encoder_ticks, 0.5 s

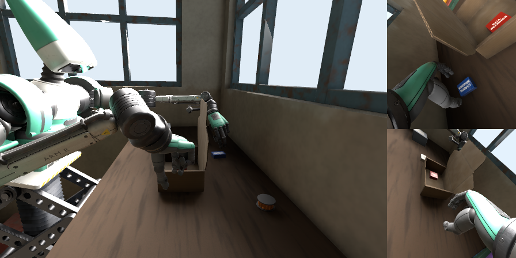R joints 39 72 -9 107 108 -74 -38, 495 -293 135, 7 15 -99, 49 85 17, 40, tips 15 19 124, 23 74 125, 6 75 125, -10 40 66, -21 39 60. L joints 99 30 -80 55 -71 63 112, 704 129 76, 26 3 -97, -14 99 0, 68, tips 15 -5 124, 24 -88 126, 7 -88 125, -10 -40 66, -22 -39 60. Torso joints 160. Base. Camera 509 -704 360, 8 96 -25, 100 -8 2
2487,2873,1951,3268,3282,1204,1617,40,15,19,124,23,74,125,6,75,125,-10,40,66,-21,39,60,3171,2387,1134,2678,1237,2764,3328,68,15,-5,124,24,-88,126,7,-88,125,-10,-40,66,-22,-39,60,160,0,0,2048

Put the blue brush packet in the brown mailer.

2487,2873,1951,3268,3282,1204,1617,41,15,19,124,23,74,125,6,74,125,-10,41,66,-21,39,60,3109,2399,1125,2698,1228,2707,3305,52,15,-13,124,24,-81,126,7,-78,125,-10,-40,66,-21,-39,59,160,0,0,2048
